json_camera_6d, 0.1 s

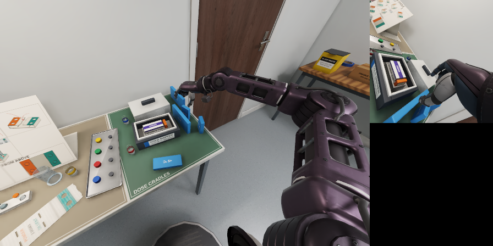R -10 -98 574, -28 54 80, -82 -56 9, 37, tips 12 5 104, 13 73 106, 5 37 63, -8 33 56, -18 33 50. Base. Camera 549, 0 -69 -72
{"arm": {"position": [-0.010, -0.098, 0.574], "rotation": [-0.495, 0.629, -0.599, -0.822, -0.562, 0.089], "gripper": 0.037, "thumb": [0.012, 0.005, 0.104], "index": [0.013, 0.073, 0.106], "middle": [0.005, 0.037, 0.063], "ring": [-0.008, 0.033, 0.056], "little": [-0.018, 0.033, 0.050]}, "base": [0.000, 0.000, 0.000]}

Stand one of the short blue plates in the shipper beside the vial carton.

{"arm": {"position": [0.012, -0.085, 0.587], "rotation": [-0.371, 0.752, -0.544, -0.890, -0.455, -0.022], "gripper": 0.037, "thumb": [0.012, 0.006, 0.104], "index": [0.013, 0.074, 0.106], "middle": [0.005, 0.037, 0.062], "ring": [-0.008, 0.033, 0.056], "little": [-0.017, 0.033, 0.050]}, "base": [0.000, 0.000, 0.000]}
